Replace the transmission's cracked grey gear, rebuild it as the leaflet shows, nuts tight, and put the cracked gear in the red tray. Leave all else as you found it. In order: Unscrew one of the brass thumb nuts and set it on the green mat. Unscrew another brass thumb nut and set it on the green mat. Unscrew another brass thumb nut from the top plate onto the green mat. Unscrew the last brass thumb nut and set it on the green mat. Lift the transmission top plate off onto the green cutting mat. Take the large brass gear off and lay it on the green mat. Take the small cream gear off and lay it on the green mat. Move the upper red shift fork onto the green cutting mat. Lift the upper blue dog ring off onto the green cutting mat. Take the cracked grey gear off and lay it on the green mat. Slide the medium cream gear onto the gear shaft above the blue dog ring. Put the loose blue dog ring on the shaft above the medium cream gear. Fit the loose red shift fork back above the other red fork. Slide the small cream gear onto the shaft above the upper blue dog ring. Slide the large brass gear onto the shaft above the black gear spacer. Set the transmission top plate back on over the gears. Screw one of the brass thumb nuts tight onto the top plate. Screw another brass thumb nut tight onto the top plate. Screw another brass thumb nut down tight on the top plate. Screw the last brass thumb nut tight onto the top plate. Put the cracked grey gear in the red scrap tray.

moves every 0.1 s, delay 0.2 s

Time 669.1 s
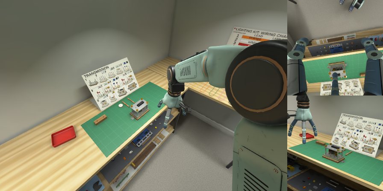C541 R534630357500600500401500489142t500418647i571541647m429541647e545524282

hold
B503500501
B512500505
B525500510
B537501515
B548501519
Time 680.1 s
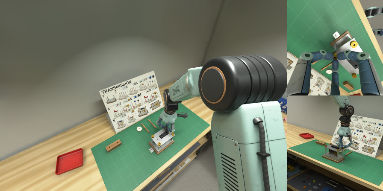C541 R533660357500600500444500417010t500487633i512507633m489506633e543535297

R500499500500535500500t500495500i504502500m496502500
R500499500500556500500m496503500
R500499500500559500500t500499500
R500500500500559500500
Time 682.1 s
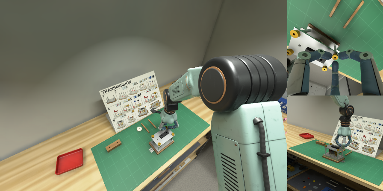C541 R533660357500600500583500556020t500483633i515509633m485509633e543535297

R500500500500559500500
R500500500500559500500
R500500500500559500500t500506500i496497500m504497500
R500501500500559500500
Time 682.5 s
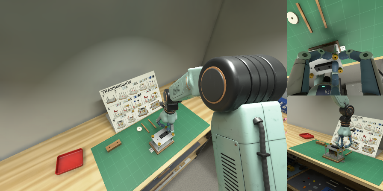C541 R533660357500600500595500470020t500483633i515509633m485509633e543535297

R500502500500556499500t500505500i496497500m505497500
R500502500500536499500t500505500i495497500m505498500
Rt500500499i499500499m501499499
R500501499500502500500t500502498i495498497m504497497
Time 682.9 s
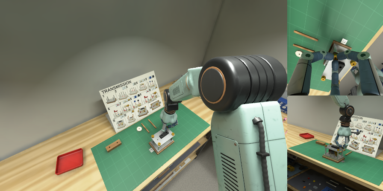C541 R533660357500600500543500410010t500488633i512506633m488507633e543535297

Rt500503497i494498496m505496496
R500501500500495500500m504497497
R500501500500474500500t500503498
R500501500500453500500
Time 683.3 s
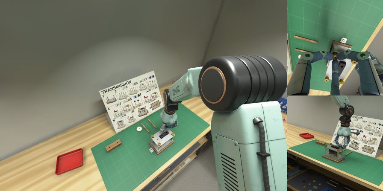C541 R533660357500600500539500408010t500488633i512506633m489507633e543535297

R500501500500443500500i495498497
R500501499500439500500
R500501499500439500500
R500501500500440500500
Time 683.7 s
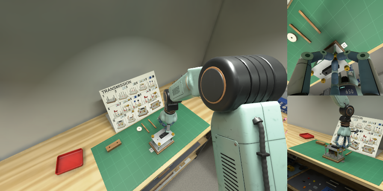C541 R533660357500600500588500453010t500488633i511507633m488506633e543535297

R500501500500439500500
R500501500500439500500
R501501500500440500500
R501501500500439500500
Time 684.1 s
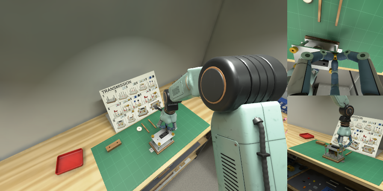C541 R533660357500600501592500540010t500488633i511507633m488506633e543535297

R501501500500440500500
R500501500500440500500i496497497
R500501500499439500500
R501501501499438500500
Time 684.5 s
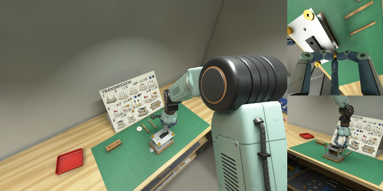C541 R533660357500600501527499596010t500487632i511507633m488506633e543535297

R500501501500440500500
R500501501500439500500
R500501501500439500500
R500501501500440500500
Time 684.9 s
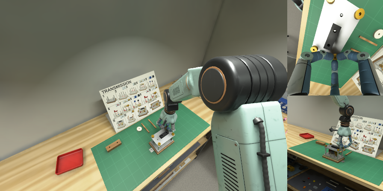C541 R533660357500600500440500580010t500487633i511506633m488506633e543535297

R500501501500441500500
R500501501500440500500
R500501501500440500500
R500501501500439500500
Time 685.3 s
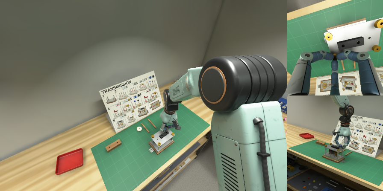C541 R533660357500600500400500504010t500487633i511506633m488506633e543535297

R500501501500440500500
R499501500500439500500i497497498m504499498
R499501500500440500500t500501499i499499499m501500499
R499501500500449500500t500499500i501501500m499501500
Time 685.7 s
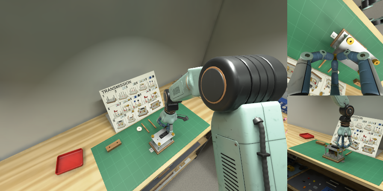C541 R533660357500600500435500424010t500487632i511506633m488506633e543535297

R500500500500490500500t500497500i503502500m497502500
R500499500500535500500t500496500i504502500m496502500
R500499500500555500500
R500500500500559500500t500498500
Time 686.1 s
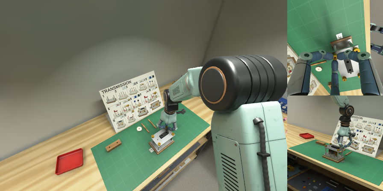C541 R533660357500600500469500405014t500485632i513507632m487507632e543535297

R500500500500559500500m500501500
R500500500500559500500
R500500501500558500500
R500500501500560500500
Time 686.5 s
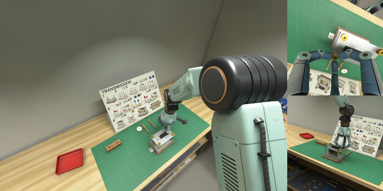C541 R533660357500600500407500465019t500483632i515508632m485508632e543535297

R500500500500559500500
R500500500500560500500
R500500500500559500500
R500500500500560500500
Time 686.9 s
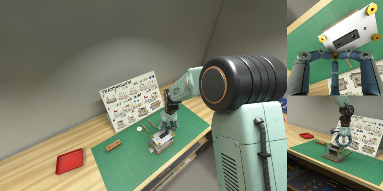C541 R533660357500600500414499550019t500483632i515508632m485509632e543535297

R500500500500560500500
R500500500500560500500
R500500500500560500500
R500500500500559500500
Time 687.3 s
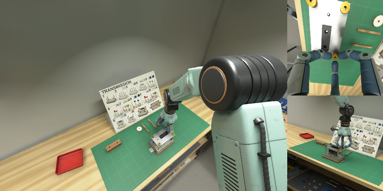C541 R533660357500600500486500599019t500483632i515508632m485509632e543535297

R500500500500559500500
R500500500500559500500
R500500500500560500500
R500500500500559500500
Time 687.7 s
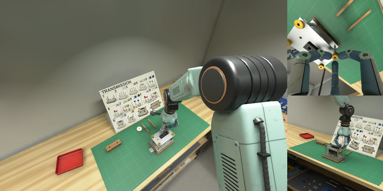C541 R533660357500600500569500572019t500483632i515508632m485509632e543535297

R500500500500560500500
R500500499500558500500
R500500499500559500500
R500500500500559500500t500505500i496498500m504498500
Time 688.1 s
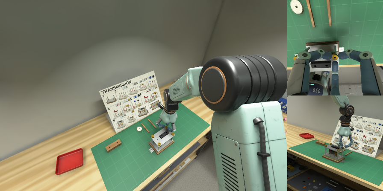C541 R533660357500600500600500491019t500483632i515508632m485509632e543535297

R500501500500559499500
R500502500500555499500t500505500i496498500m504498500
R499502500500534500500t500502500i496498500m504498500
R500501500500513500500t500499500i499500500m504498500
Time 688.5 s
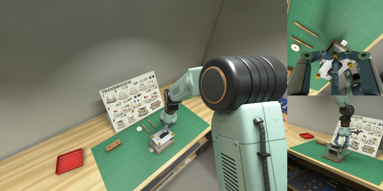C541 R533660357500600500556500417012t500487632i512507633m488507632e543535297

Rt500501499i497499498m502498498
Rt500503497i495498496m504497496
R500502500500495500500t500503498
R500501500500474500500i495498497
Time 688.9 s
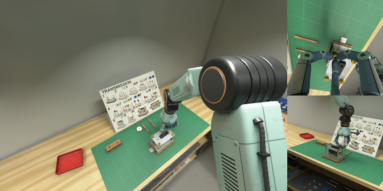C541 R533660357500600500538500407010t500487632i512506633m489506633e543535297

R500501500500452500500
R500501500500443500500m505498497
R500501500500441500500
R500501500500439500500
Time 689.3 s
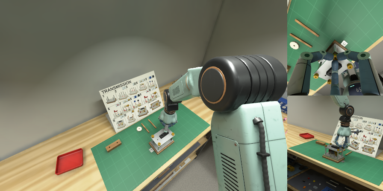C541 R533660357500600500576500435010t500487632i511507632m488506632e543535297

R500501500500439500500
R500501500500439500500
R500501500500439500500
R500501500500441500500t500504498i495496497m506498496
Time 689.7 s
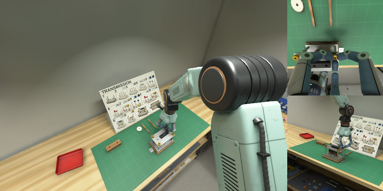C541 R533660357500600501598500519010t500487632i511507632m488506632e543535297

R500501500500440500500
R500501500500439500500
R500501500499440500500i494495496m507497496
R500501500499439500500t500505497m508497495
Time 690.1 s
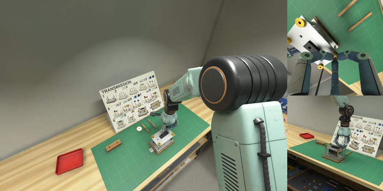C541 R533660357500600501556499583010t500487632i512507632m488506632e543535297

R500501500500441500500i493495495m509496495
R500501500500441500500
R500501500500440500500
R500501500500441500500
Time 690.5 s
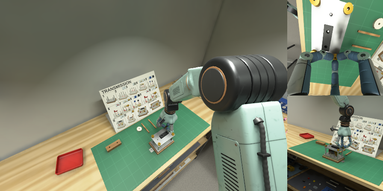C541 R533660357500600501459499591010t500487632i512506632m488506632e543535297

R500501500500440500500
R500501500500441500500
R500501500500440500500
R500501500500440500500
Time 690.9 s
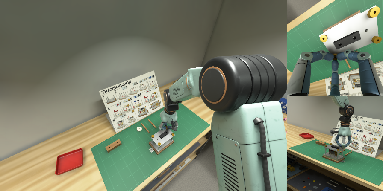C541 R533660357500600501403499526010t500487632i512506632m489506632e543535297

R500501500500440500500
R500501500500440500500
R500501500500441500500t500504497i495496496m507498496
R500501500500440500500t500501499i498499499m502499499
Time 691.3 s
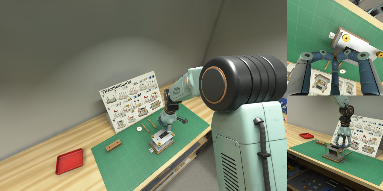C541 R533660357499600500414500450010t500487632i512506632m489506632e543535297

R500501500500448500500t500499500i501501500m499500500
R500500500500491500500t500497500i503502500m497502500
R500500500500535500500t500496500
R500499500500555500500m497502500
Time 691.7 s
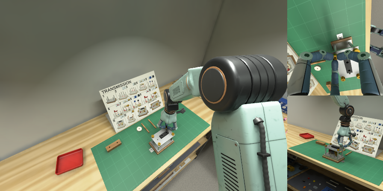C541 R533660357500600500481500402010t500487632i512507632m488506632e543535297

R500499500500560500500
R500500500500559500500
R500500500500558500500
R500500500500559500500t500499501
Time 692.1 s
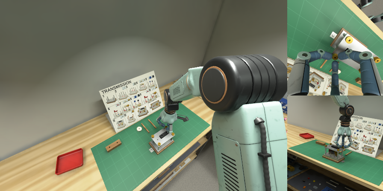C541 R533660357499600500416500445018t500483632i515508632m485508632e543535297

R500500500500560500500
R499500500500560500500
R499500501499559500500
R500500501499559500500
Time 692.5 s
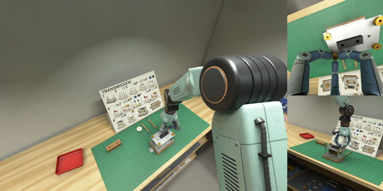C541 R533660357500600501405499531019t500482633i515508632m485508632e543535296

R501501500500560500500
R501500499500560500500
R500500500500559500500
R500500500500560500500
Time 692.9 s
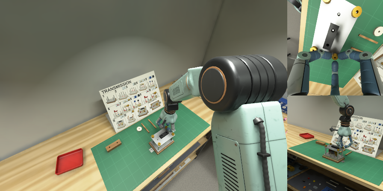C541 R533660357500600500464500593019t500482633i515508632m485508632e543535297

R500500500500560500500
R500500500500559500500
R500500500500559500500
R500500500500560500500
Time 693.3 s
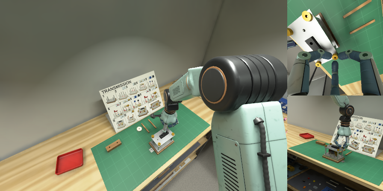C541 R533660357500600500550500586019t500482633i515508632m485508632e543535297

R500500500500560500500
R500500500500560500500
R500500500500561500500
R500500500500560499500
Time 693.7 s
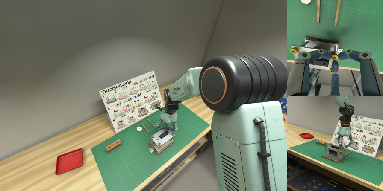C541 R533660357499600500599501515019t500482633i515508632m485508632e543535297

R500500500500559499500t500505500i496498501m504498501
R499501500500559500500
R500502500500556500500t500505500i496498500m504498500
R500502500500535500500t500505500m505497500
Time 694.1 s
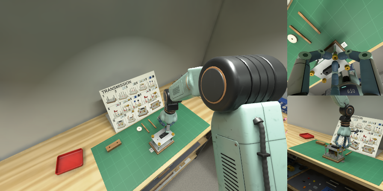C541 R533660357500600500573500432015t500485633i513508633m486508633e543535297

R500501500500513500500t500500499m501499499
Rt500502498i495498497m504497497
Ri494498496m505496495
R500501500500495500500t500503498m505497496
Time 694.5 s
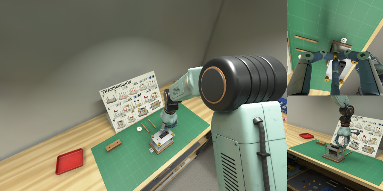C541 R533660357500600500538500407011t500487633i512506633m488507634e543535297

R500501500500475500500
R500501500500453500500i495498497
R499501499500443500500
R500501499500440500500
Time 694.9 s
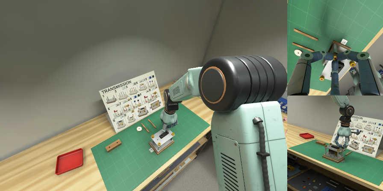C541 R533660357500600500560500420010t500487632i511506632m488506633e543535297

R500501499500439500500
R500501499500439500500
R500501500500440500500
R500501500500441500500
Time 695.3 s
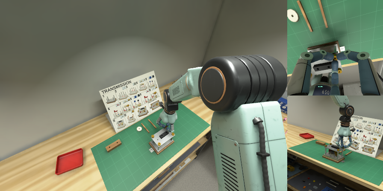C541 R533660357500600500599500485010t500487632i511506632m488506633e543535297

R500501500500439500500
R501501500500439500500
R501501500500440500500
R501501500500439500500
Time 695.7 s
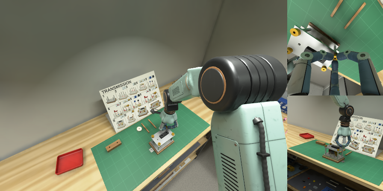C541 R533660357500600501565500576010t500487632i511506632m488506633e543535297

R501501500500440500500
R500501500499440500500
R500501501499440500500
R500501501500441500500
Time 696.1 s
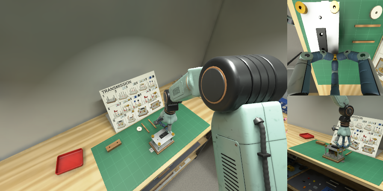C541 R533660357500600501481499598010t500487632i511506632m488506632e543535297

R500501501500441500500
R500501501500440500500
R500501501500441500500
R500501501500441500500
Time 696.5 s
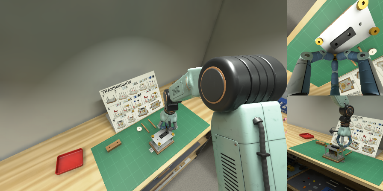C541 R533660357500600500411500546010t500487632i511506632m488506632e543535297

R500501501500439500500m506499497
R500501501500440500500
R499501501500440500500
R499501501500440500500t500502499i497498498m505499498
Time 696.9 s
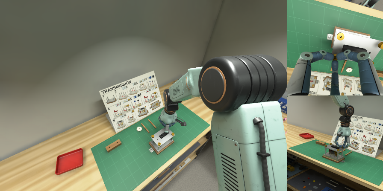C541 R533660357500600500409500460010t500487632i511506632m488506632e543535297

R499501500500440500500t500501499i499499499m501499499
R499501500500449500500t500499500i501501500m499500500
R500500500500490500500t500497500i502502500m497502500
R500499500500534500500t500496500i503502500m497502500
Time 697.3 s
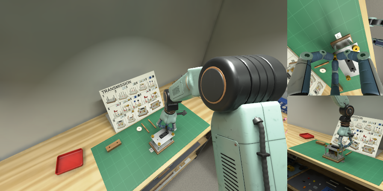C541 R533660357500600500472500404011t500487632i512506632m488506632e543535297

R500499500500554500500t500497500
R500500500500559500500i502501500
R500500500500559500500
R500500500500560500500
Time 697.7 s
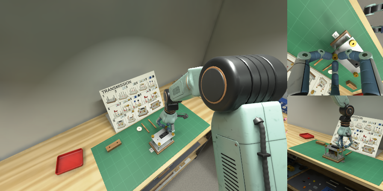C541 R533660357500600500439500421017t500483632i514508632m486508632e543535297

R500500500500560500500i500501500
R500500500500559500500t500499501
R500500500500559500500
R500500500500560500500
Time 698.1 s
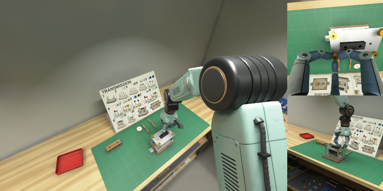C541 R533660357500600500400500508018t500483632i515509632m485508632e543535297

R500500500500560500500
R500500500500559500500
R500500500500559500500
R500500500500560500500
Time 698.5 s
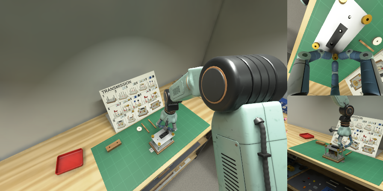C541 R533660357500600501444499583019t500482633i515509632m485508632e543535297

R500500500500558500500
R500500500500560500500
R500500500500559500500
R500500500500560500500
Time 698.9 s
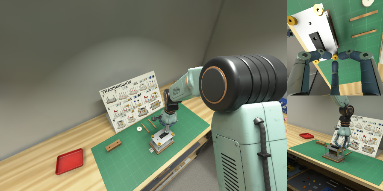C541 R533660357500600500520500598019t500482633i515509632m485508632e543535297

R500500500500559500500
R500500500500559500500
R500500500500560500500
R500500500500559500500
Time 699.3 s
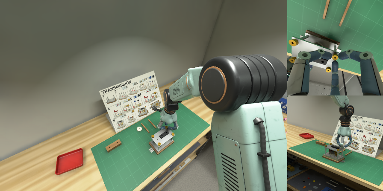C541 R533660357500600500593500536019t500482633i515509632m485508632e543535297

R500500500500559500500
R500500500500561500500
R500501500500560499500
R500502500500554499500t500505500i496497500m504498500
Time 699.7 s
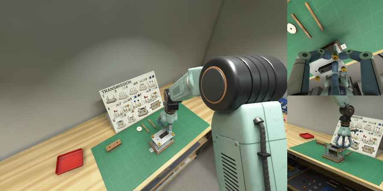C541 R533660357499600500592501460019t500482633i515509632m485508632e543535297

R499502500500535500500
R500501500500512500500t500505500m504498500
Rt500500499i499500500m501500500
Rt500502498i497499498m503498498
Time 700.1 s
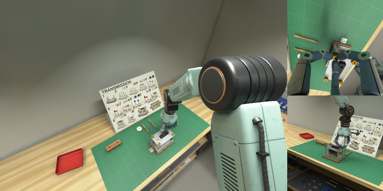C541 R533660357500600500539500408012t500486633i513507633m488507633e543535297

Rt500504497i494497496m506496496
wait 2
R500500500500475500500
R500500500500450500500
R500500500500441500500i495496497m506497496
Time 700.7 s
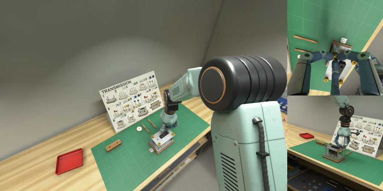C541 R533660357500600500539500408010t500487632i511507632m489507632e543535297

R500500500500442500500t500504497i495496496m507497495
R500500500500440501500t500505497i494495496m508496495
R500500500500441501500i494496496m507497495
R500500500500441500500i494495495m508496494
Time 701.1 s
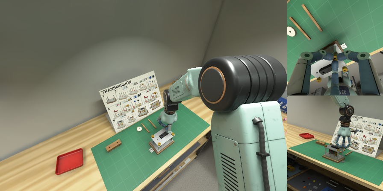C541 R533660357500600500589500454010t500487632i511507632m488506632e543535297

R500500500500441500500i493495495
R500500500500440500500
R500500500500440500500
R500500500500440500500
